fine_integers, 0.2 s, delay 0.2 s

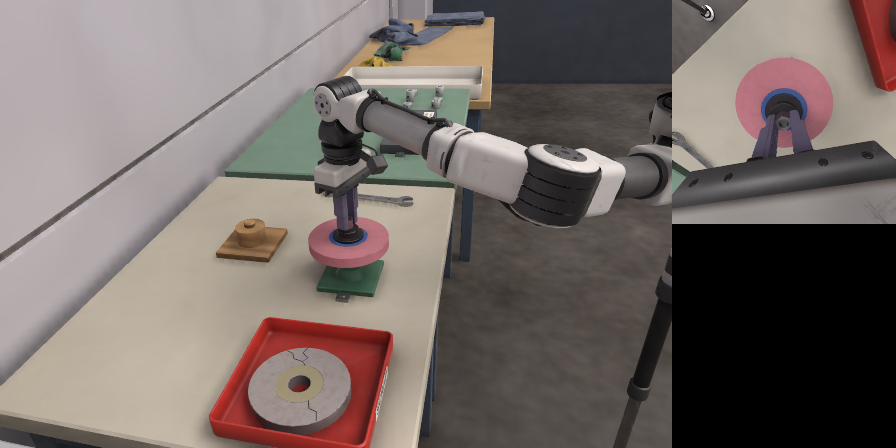R 803 13 991, 0 0 -100, 48 88 0, 18. Base. Camera 699 854 1467, 13 -86 -50, -99 -11 -7
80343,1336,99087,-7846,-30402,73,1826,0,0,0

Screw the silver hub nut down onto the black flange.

80352,1458,99081,-21341,-23047,107,27,-9,10,2
